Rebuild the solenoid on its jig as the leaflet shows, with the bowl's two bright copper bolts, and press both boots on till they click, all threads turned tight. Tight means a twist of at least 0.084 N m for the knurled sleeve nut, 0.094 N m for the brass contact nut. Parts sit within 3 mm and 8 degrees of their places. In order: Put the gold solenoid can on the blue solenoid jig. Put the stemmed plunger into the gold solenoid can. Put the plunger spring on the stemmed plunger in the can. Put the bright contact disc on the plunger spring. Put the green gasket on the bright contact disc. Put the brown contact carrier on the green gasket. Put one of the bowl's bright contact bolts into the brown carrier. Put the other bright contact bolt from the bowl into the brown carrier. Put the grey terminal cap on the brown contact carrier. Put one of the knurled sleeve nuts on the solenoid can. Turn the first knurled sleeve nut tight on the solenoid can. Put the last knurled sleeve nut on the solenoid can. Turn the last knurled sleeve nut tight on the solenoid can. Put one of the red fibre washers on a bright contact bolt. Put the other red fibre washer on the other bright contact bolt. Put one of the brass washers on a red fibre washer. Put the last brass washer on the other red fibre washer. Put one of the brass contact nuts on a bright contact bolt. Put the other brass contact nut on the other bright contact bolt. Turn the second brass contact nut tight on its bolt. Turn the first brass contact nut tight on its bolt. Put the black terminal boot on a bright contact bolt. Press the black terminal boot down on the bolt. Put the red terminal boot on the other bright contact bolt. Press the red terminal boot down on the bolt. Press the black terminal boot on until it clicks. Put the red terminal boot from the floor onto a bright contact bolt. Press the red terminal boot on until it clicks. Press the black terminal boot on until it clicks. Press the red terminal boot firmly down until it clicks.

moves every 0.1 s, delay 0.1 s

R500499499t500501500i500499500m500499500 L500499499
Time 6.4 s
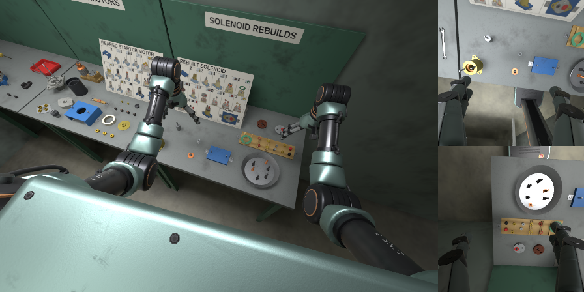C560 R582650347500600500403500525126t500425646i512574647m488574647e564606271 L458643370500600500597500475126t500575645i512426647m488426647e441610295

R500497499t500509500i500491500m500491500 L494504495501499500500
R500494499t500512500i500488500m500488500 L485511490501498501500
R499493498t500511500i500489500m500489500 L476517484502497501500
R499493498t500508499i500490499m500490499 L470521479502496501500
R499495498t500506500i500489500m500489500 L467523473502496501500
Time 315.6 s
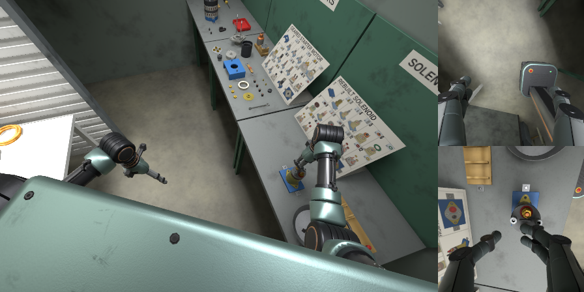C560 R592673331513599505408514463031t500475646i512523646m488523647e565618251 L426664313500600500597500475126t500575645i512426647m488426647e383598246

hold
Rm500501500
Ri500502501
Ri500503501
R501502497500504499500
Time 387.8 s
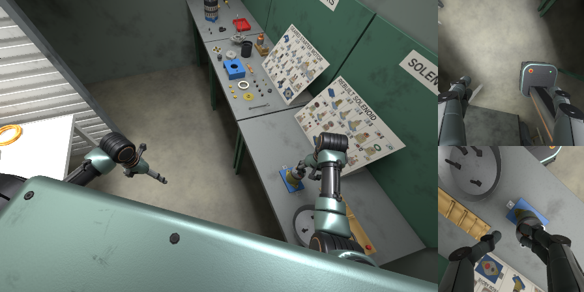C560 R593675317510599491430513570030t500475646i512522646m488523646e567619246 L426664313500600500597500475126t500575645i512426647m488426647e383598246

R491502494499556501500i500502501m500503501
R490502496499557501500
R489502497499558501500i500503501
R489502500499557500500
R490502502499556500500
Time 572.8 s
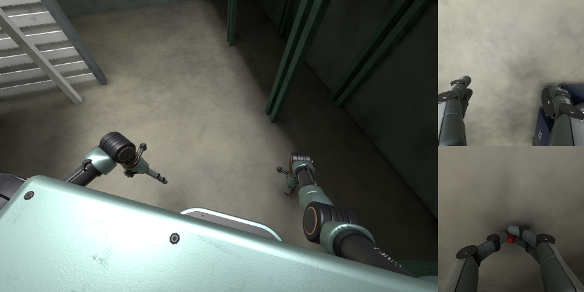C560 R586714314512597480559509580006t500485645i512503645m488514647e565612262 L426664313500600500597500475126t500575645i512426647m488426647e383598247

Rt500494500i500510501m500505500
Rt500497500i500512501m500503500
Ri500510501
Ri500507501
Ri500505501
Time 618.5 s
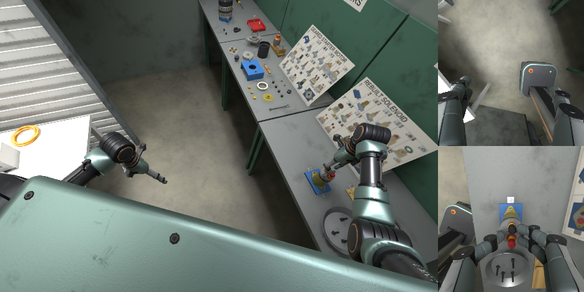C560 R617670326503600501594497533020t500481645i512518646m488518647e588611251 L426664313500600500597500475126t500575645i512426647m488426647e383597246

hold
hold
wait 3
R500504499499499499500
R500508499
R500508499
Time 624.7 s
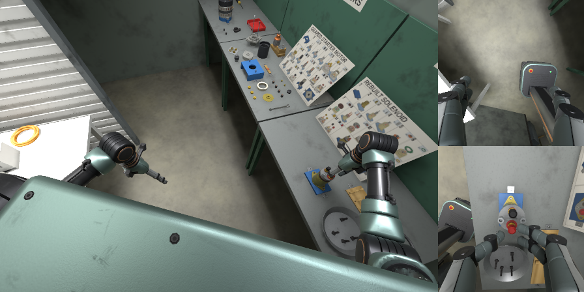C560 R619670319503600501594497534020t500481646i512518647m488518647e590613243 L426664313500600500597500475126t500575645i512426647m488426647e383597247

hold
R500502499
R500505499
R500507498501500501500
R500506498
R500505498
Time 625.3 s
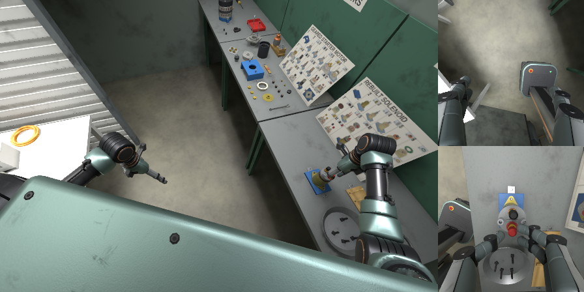C560 R619672318503600501594497534020t500481646i512518647m488518647e590613243 L426664313500600500597500475126t500575645i512426647m488426647e383597246

R500503499
R500501499
hold
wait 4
Rt500505500i500495500m500495500
hold
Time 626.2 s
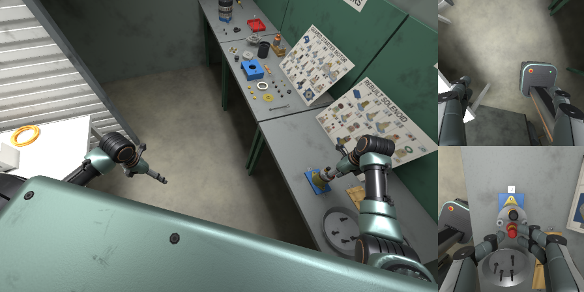C560 R619674318503600501594497534020t500481646i512518647m488518647e590613243 L426664313500600500597500475126t500575645i512426647m488426647e383597246

Rt500505500i500495500m500495500
Rt500505500i500495500m500495500
Rt500505500i500495500m500495500
Rt500505500i500495500m500495500
Rt500501499i500499499m500498499
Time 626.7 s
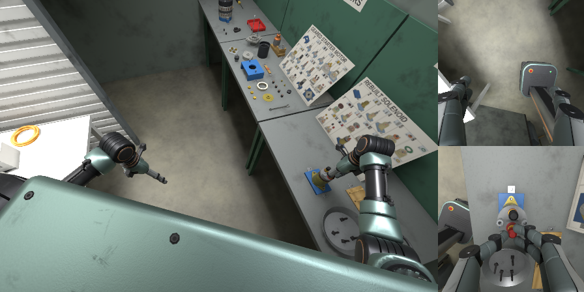C560 R619673318503600501594497534006t500488646i512511647m488511647e590613243 L426664313500600500597500475126t500575645i512426647m488426647e383597247

R500500499t500502499i500499499
hold
Rt500502499
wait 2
R500499499
R500498499
hold
R500497499
R500497499
R500497499
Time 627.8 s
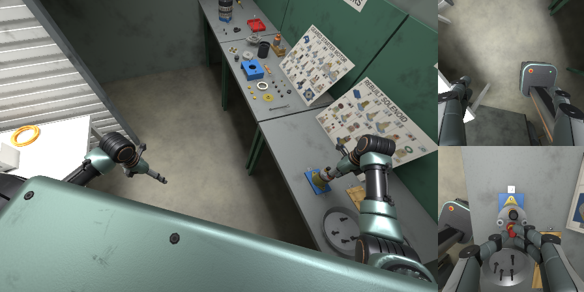C560 R619673318503600501594497534004t500489645i512510646m488510646e590613243 L426664313500600500597500475126t500575645i512426647m488426647e383597246

hold
hold
Rt500504500i500496500m500496500
hold
Rt500504500i500496500m500496500
Rt500500499i500500499m500499500
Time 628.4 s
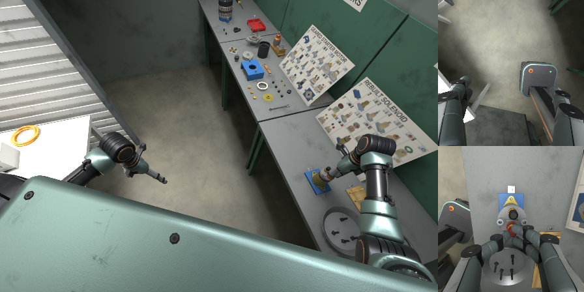C560 R619672318503600501594497534000t500492646i512508647m488508647e590613243 L426664313500600500597500475126t500575645i512426647m488426647e383597247

Rt500500499i500500499m500500499
Rt500497500i500503500m500502500
Rt500493501i500507501m500507500
Rt500490500i500509500m500509500
Rt500492500i500508500m500508500
hold
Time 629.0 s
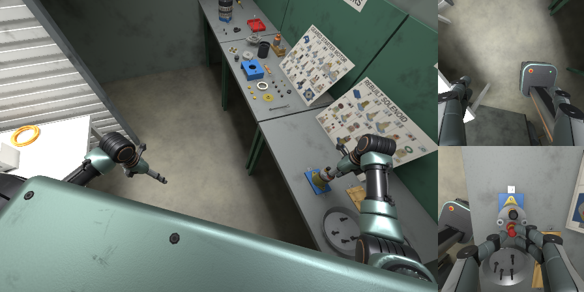C560 R619672318503600501594497534016t500483645i512516646m488516647e590613243 L426664313500600500597500475126t500575645i512426647m488426647e383597246

hold
hold
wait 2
R500494499
R501490499500501500500
R502489500499504502500
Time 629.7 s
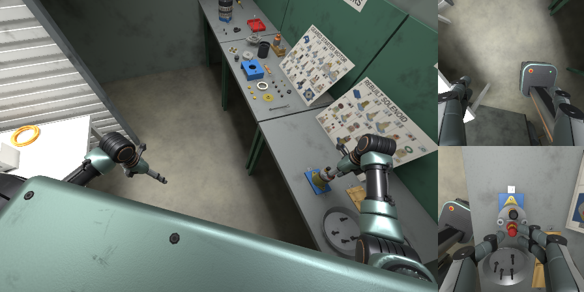C560 R619671318503600501594497534020t500481645i512518647m488518647e591613243 L426664313500600500597500475126t500575645i512426647m488426647e383597246

R503491500499506503500
R503494500499504502500
R501498499
hold
hold
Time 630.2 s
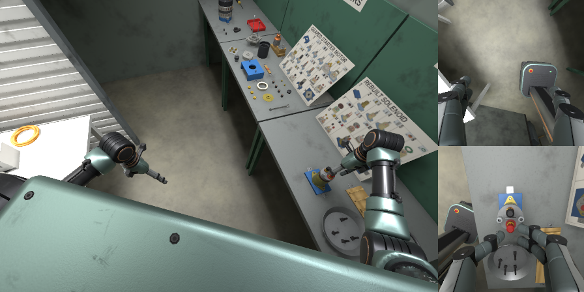C560 R620668319500600500596500528020t500481645i512518647m488518647e592612244 L426664313500600500597500475126t500575645i512426647m488426647e382597246

hold
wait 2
R496495496t500492500i500508500m500508500
R491490492t500483500i500517500m500517500
R486484487t500476500i500523500m500524500
R483481485t500482500i500518500
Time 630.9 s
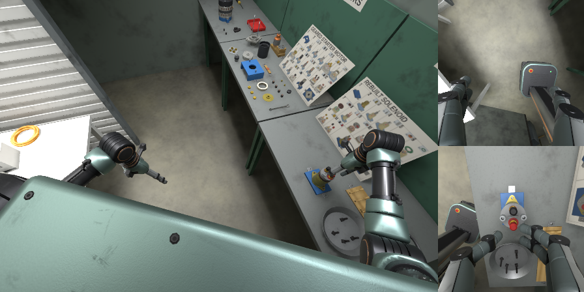C560 R618666317500600500596500528041t500470646i512528647m488528647e592613240 L426664313500600500597500475126t500575645i512426647m488426647e382597246

R486484488
R491490492
R496495496
hold
hold
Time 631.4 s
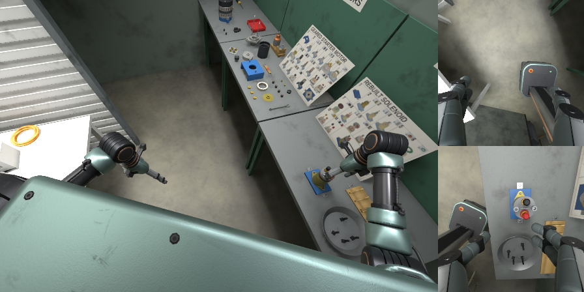C560 R612660312500600500596500528069t500456646i512542647m488543647e592614237 L426664313500600500597500475126t500575645i512426647m488426647e383597247

hold
hold
hold
hold
hold
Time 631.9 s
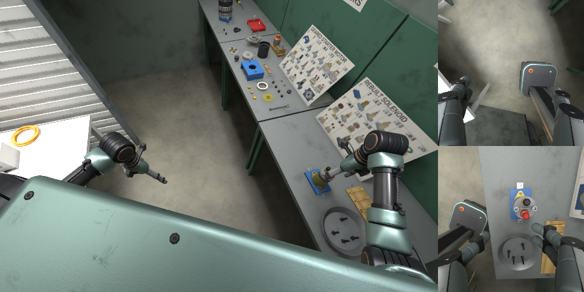C560 R612660312500600500596500528069t500456646i512542647m488543647e592614237 L426664313500600500597500475126t500575645i512426647m488426647e383597247

hold
hold
hold
hold
hold
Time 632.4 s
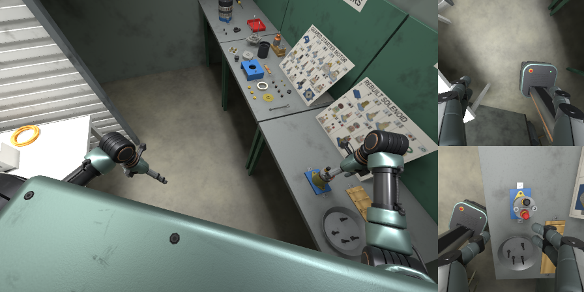C560 R612660312500600500596500528069t500456646i512542647m488543647e592614237 L426664313500600500597500475126t500575645i512426647m488426647e383597246

done
